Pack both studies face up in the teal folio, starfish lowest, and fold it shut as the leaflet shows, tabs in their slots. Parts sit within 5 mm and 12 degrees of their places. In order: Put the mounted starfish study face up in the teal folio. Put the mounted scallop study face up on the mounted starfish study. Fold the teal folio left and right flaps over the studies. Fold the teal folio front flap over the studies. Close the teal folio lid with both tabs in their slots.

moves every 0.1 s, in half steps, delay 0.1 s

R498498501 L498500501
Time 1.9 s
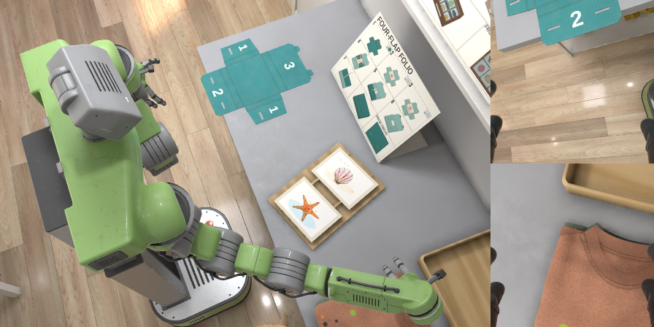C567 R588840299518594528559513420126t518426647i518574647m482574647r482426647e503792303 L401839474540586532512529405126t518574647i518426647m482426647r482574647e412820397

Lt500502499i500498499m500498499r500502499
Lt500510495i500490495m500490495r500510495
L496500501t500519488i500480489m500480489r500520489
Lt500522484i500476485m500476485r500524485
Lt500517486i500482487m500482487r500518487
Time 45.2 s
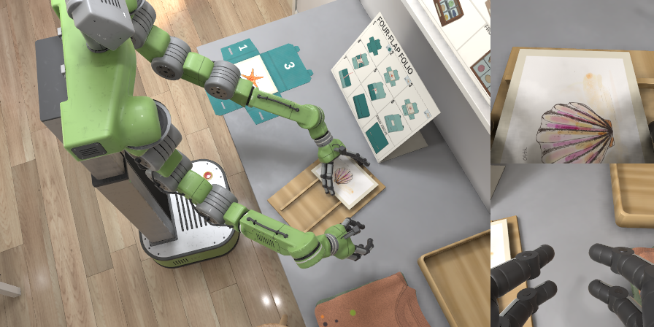C567 R560844335568567529539500408029t518477647i518523646m482523646r482477646e456826358 L561880396549561438422500438126t518581643i518420643m482420643r482580643e461815458

hold
L497498502
hold
Lt500493504i500508503m500504503r500495503
Lm500510504r500489503
Lm500511504r500490503
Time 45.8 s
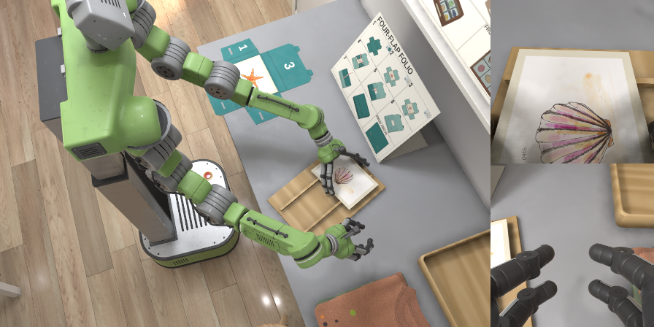C567 R560844335568567529539500408029t518477647i518523646m482523646r482477646e456826358 L561880396549561438422500438126t518579644i518421644m482420643r482579644e461815458

Lt500498501i500504501m500499500r500502499
Lt500499500i500504500m500497499
Lt500498500
Lt500497500i500502500r500503499
Li500502501m500502501r500501500
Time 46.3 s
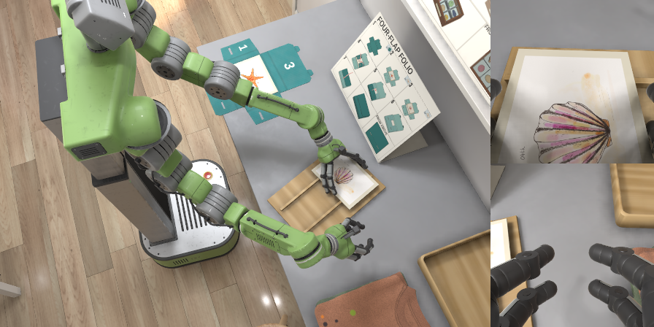C567 R560844335568567529539500408029t518477647i518523646m482523646r482477646e456826358 L561880396549561438422500438124t518571647i518431646m482421644r482579644e461815458

Lt500496501i500508502m500509503r500494502
Lt500499499i500499500m500503501r500498501
Lt500499499i500498499m500499499
Lt500497501i500506501m500506502r500494502
Lt500491503i500517503m500516505r500484505
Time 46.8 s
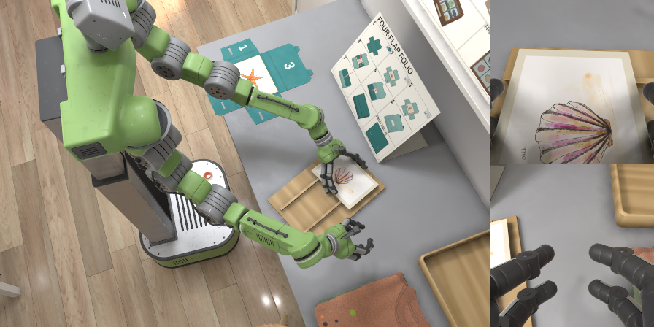C567 R560844335568567529539500408029t518477647i518523646m482523646r482477646e456826358 L561880396549561438422500438120t518569646i518433647m482423644r482578644e461815458

Lt500487504i500523504m500523507r500478507
Lt500491502i500515502m500520506r500481506
Lt500509497i500483497m500506501r500492502
Li500478496m500507501r500491502
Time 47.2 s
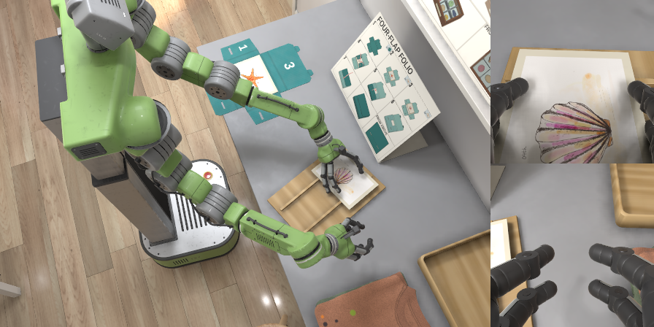C567 R560844335568567529539500408029t518477647i518523646m482523646r482477646e456826358 L561880396549561438422500438088t518557650i518453651m482426646r482576645e461815458

Lm500509501r500489502
Lm500510503r500488503
Lm500512504r500487504
Lm500513504r500486504
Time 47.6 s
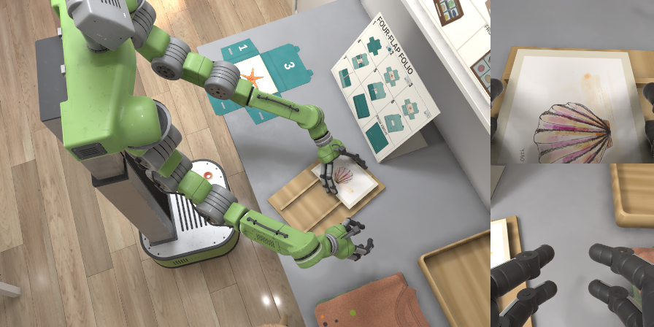C567 R560844335568567529539500408029t518477647i518523646m482523646r482477646e456826358 L561880396549561438422500438121t518569646i518432647m482425644r482575644e461815458

Lm500514505r500485505
Lm500516505r500484505
L497494502m500517505r500483505
L497488502m500518506r500482505
L497478502m500520506r500481505
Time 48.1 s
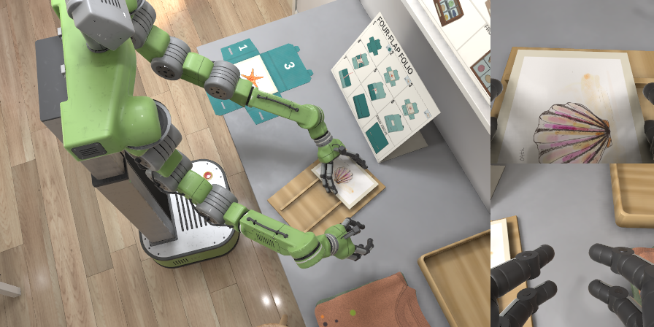C567 R560844335568567529539500408029t518477647i518523646m482523646r482477646e456826358 L561879396549561438422500438122t518569646i518431647m482425644r482574644e461815458

L498464501m500521506r500480506
L495458503m500522506r500479506
L493454507m500523506r500478506
L482464524500502500500m500524506r500476506
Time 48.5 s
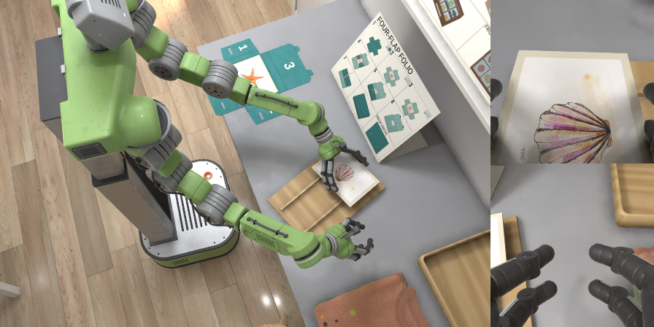C567 R560844335568567529539500408029t518477647i518523646m482523646r482477646e456826358 L561873397549561438422500438122t518569646i518431647m482425645r482575645e459815459

L464474548500506500500m500525506r500475506
L447490572500508500500m500526506r500474506
L438496587500508500500m500527506r500473506
L434500592500508500500m500528506r500472506
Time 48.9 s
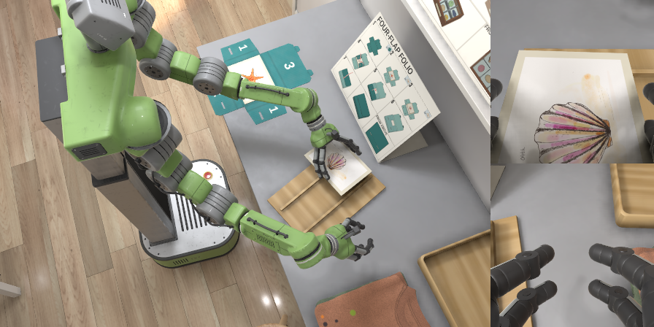C567 R560844335568567529539500408029t518477647i518523646m482523646r482477646e456826358 L553869407547562437420500441122t518569646i518431647m482426645r482575645e451818464

L434500592500508500500m500529506r500471507
L434502592500508500500m500530506r500469507
L434502592498508501500m500531506r500468507
L432502593498508501500m500532506r500467506
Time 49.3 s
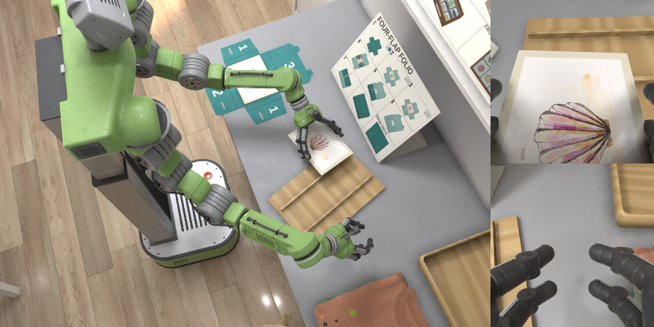C567 R560844335568567529539500408029t518477647i518523646m482523646r482477646e456826358 L540869426544562435417501445122t518569646i518431647m482426645r482574645e437824474

L433502595498508501500m500534506r500466506
L433502595500510500500m500535506r500465506
L433502595500510500500m500536506r500464506
L434502592500508500500m500537506r500463506
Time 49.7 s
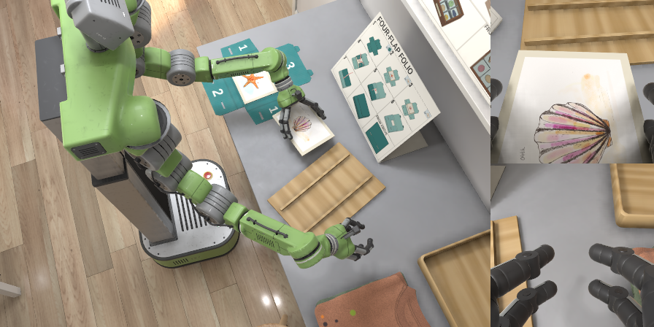C567 R560844335568567529539500408029t518477647i518523646m482523646r482477646e456826358 L526869445540561432414501449122t518569646i518431647m482426645r482574645e425826479

L434502592500508500500m500538506r500462506
L434502592500510500500m500539506r500461506
L433502595499510503500m500540506r500460506
L432504593499508503500m500541506r500459506
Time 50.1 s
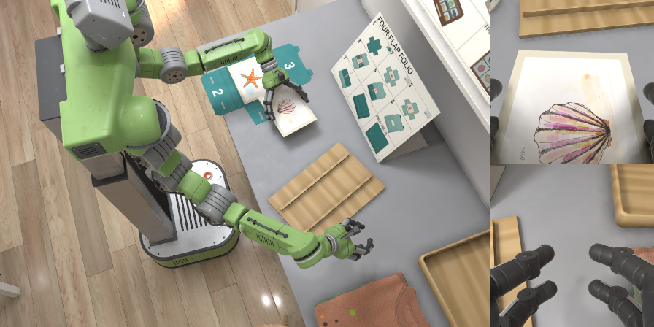C567 R560844335568567529539500408029t518477647i518523646m482523646r482477646e456826358 L513869463537561430411501454122t518569646i518431647m482426645r482574645e417826483

L433504595500508500500m500542506
L432504593500508500500m500543506r500457505
L432502593500508500500m500544506r500456505
L432502593499510503500m500545506r500455505
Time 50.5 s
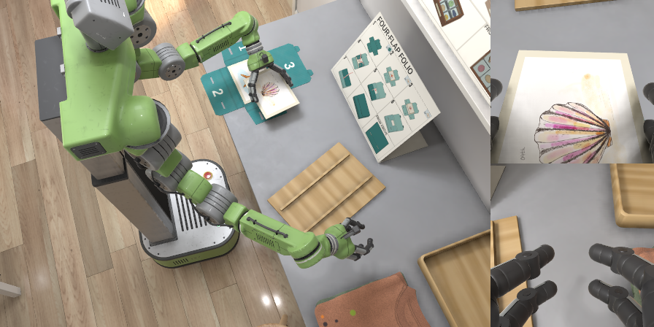C567 R560844335568567529539500408029t518477647i518523646m482523646r482477646e456826358 L499870482533561428409501458122t518569646i518431647m482426645r482574645e414825485

L435502594499510503500m500546505r500455505
L440508586501508502500m500547505r500454505
L450516572500506500500m500548505
L464530548500506500500r500453505
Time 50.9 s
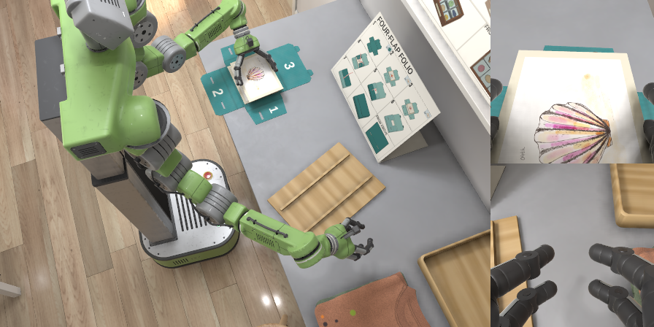C567 R560844335568567529539500408029t518477647i518523646m482523646r482477646e456826358 L486871500529561427407500463122t518569646i518431647m482426645r482574645e414822491

L482542524
L494544506r500452505
L497538499
L497526499
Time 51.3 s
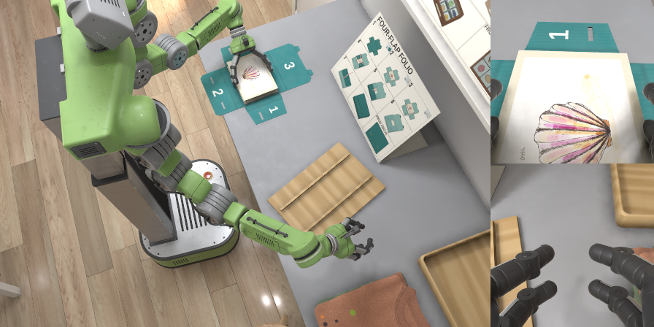C567 R560844335568567529539500408029t518477647i518523646m482523646r482477646e456826358 L483879504528561426406500465122t518569646i518431647m482426645r482574645e416824495

L497516499
L498508501
hold
hold
